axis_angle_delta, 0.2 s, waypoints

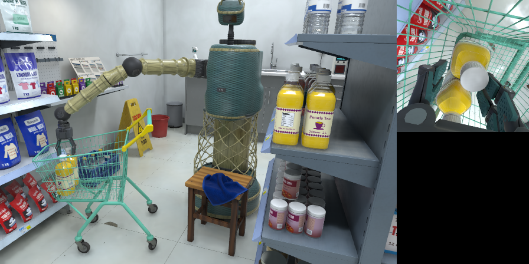R 805 -751 572, 6 4 -100, -56 83 0, 66. Base. Camera 1953 557 1195, -89 -36 -29, -38 92 2

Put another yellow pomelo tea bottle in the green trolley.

position: 0.0 0.0 2.9
base: 0.0 0.0 0.0
